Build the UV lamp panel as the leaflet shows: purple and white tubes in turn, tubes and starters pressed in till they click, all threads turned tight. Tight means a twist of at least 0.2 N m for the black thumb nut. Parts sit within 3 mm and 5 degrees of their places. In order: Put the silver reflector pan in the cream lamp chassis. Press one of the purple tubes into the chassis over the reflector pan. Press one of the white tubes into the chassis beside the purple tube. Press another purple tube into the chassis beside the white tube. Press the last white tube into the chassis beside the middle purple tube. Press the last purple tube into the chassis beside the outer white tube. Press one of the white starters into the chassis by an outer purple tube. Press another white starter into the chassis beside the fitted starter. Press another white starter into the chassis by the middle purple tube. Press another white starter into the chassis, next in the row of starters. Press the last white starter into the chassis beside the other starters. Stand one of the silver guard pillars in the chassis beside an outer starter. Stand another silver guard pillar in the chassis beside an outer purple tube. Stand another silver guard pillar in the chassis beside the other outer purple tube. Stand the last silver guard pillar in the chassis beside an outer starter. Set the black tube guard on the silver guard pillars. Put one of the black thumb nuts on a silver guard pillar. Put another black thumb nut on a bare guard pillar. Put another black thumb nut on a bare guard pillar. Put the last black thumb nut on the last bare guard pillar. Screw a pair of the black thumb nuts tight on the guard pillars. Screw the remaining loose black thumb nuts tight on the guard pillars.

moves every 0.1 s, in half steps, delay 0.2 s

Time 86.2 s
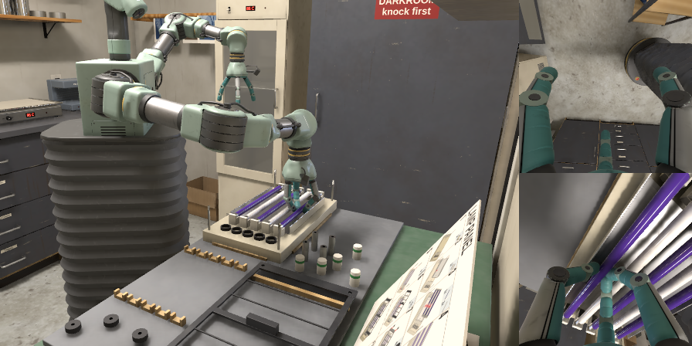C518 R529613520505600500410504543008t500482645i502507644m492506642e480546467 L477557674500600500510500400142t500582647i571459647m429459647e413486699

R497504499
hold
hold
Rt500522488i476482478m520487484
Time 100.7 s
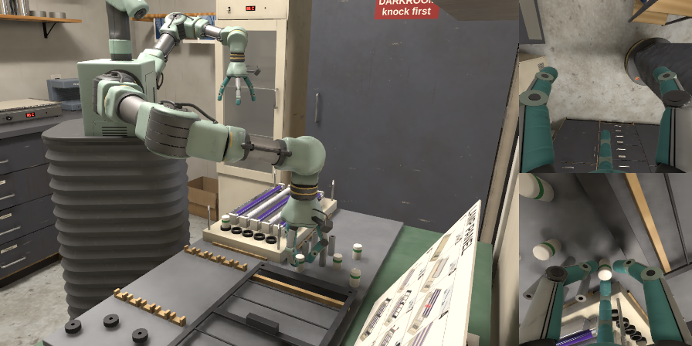C518 R524618460500600500400500505027t500478646i518511646m481511647e457542443 L477557673500600500510500400142t500582647i571459647m429459647e412486700

Rt500504500i496498500m504497500
Rt500504500i496498500m504497500
Rt500499500i498499500m501500500
Rt500508496i489493493m512494493
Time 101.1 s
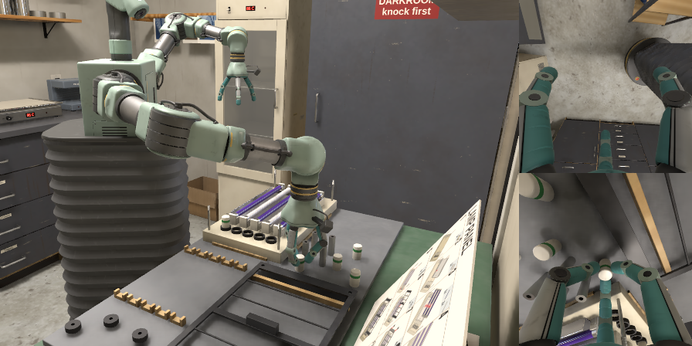C518 R524618460500600500400500505018t500483647i515509647m485508647e457542443 L477557673500600500510500400142t500582647i571459647m429459647e412486700

Rt500517490i478487484m523487484
R498496501t500525485i470483476m530483476
R498484501t500524486i472484478m529484478
R498470501i473484479
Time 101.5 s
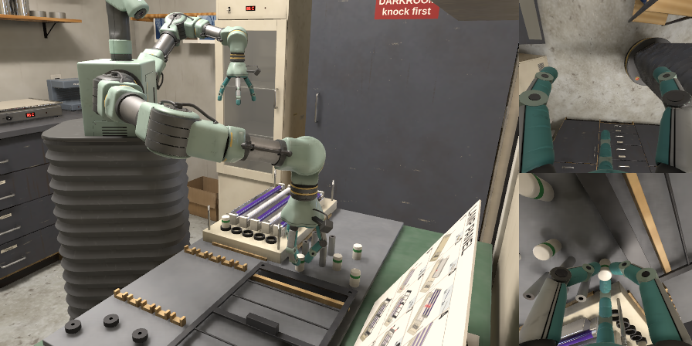C518 R524618460500600500400500505014t500484645i513507645m487507646e457542443 L477557673500600500510500400142t500582647i571459647m429459647e412486700

R498444501
R496422501t500522487
R493396505t500517491i478487485m522487485
R487386511t500515492i481488487m520488487
